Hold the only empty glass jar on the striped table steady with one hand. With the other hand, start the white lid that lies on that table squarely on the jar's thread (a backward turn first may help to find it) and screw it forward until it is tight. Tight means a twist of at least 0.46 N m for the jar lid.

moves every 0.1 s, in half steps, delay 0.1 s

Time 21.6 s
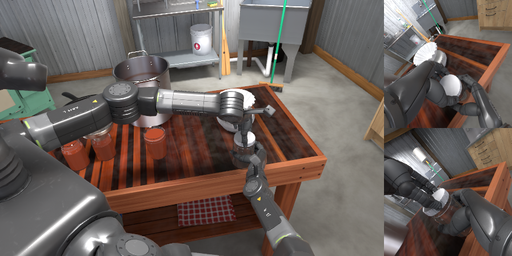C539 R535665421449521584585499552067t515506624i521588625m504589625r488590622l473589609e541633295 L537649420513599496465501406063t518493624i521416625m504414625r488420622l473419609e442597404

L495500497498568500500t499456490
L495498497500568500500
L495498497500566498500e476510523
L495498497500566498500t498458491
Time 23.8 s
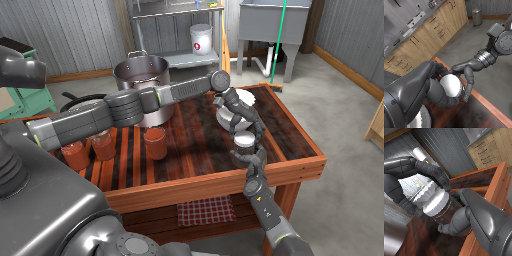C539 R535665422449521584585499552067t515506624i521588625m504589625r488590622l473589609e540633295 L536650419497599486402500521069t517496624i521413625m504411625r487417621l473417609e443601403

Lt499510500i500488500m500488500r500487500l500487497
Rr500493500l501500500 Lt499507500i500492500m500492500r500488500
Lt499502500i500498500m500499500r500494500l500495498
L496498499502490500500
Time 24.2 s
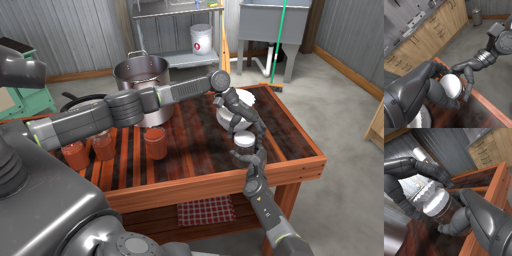C539 R535665422449521584585499552067t515506624i521588625m504589625r488590622l473589609e540633295 L536650419497599486402500521087t516504624i521403626m504401626r487406621l473405607e443601402

L498500498504474499500e458510547
L495502497504460499500t500499500
L495502497502448500500
L499498496500432498500
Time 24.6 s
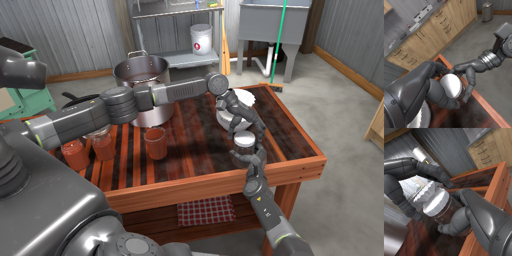C539 R535665422449521584585499552067t515506624i521588625m504589625r488590622l473589609e541633295 L536650419498599488400499507087t515504624i521403626m504402626r487402621l472402606e437602410

L502498498500420498500
L502498498498414498500e498482502
L500496500498412500500
L500498500498408500500
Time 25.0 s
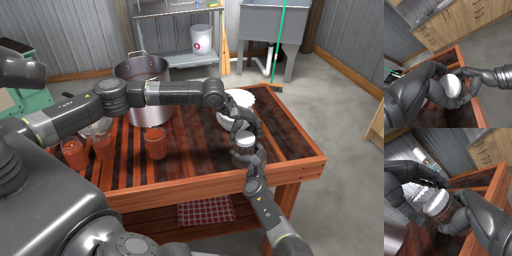C539 R535665421449521584585499552067t515506624i521588625m504589625r488590622l473589609e541633295 L536650419505599490409500458086t515504624i521403626m504402626r487402621l472402606e433599414

L500498502500406500500
L502496502502406500500e555504438
L500496502502408500500
L498500500500418500500
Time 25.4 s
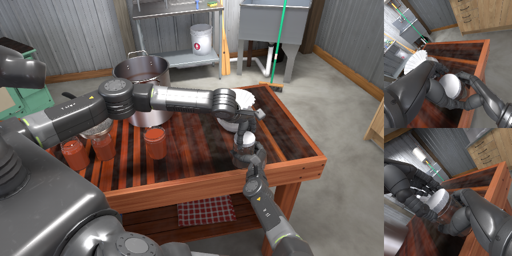C539 R535665421449520584585499552067t515506624i521588625m504589625r488590622l473589609e541633295 L537650419510599493444500417086t515504624i521403626m504402626r487402621l472402606e440597407

L496498501500434500500
L494500501498462500500
hold
Rm501486499l499499500 L494498501500498500500
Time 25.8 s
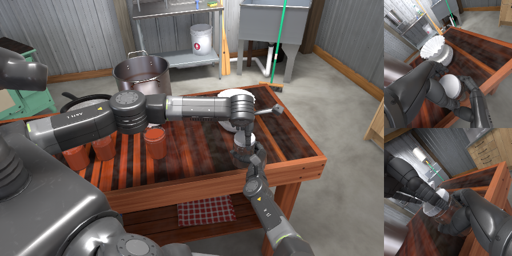C539 R535665421449520584585499552067t515506624i521588625m504589625r488590622l473590609e541633295 L538650420512599499494500400086t515504624i521403626m504402626r487402621l472402606e450598393

hold
Lt500498500r500502500l500501500
Lt500492500i500506500m500506500r500507500l500505502
Lt499487500i500511500m500511500r500512500l500509503
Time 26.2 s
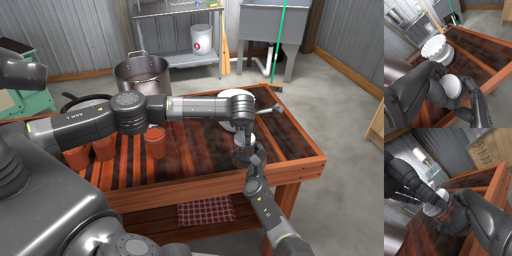C539 R535665421449521584585499552067t515506624i522588625m505589626r488590622l473589609e541633295 L537650420512599500495500400086t516503624i521403626m504402626r487403621l472403606e450598393

Lt499487500i500511500m500511500r500512500l500509503
Lt500489500i500511500m500512500r500511500l500510502
Lt500493500i500501500m500500499r500502500l500502500
Lt501475498i499509500m500504499
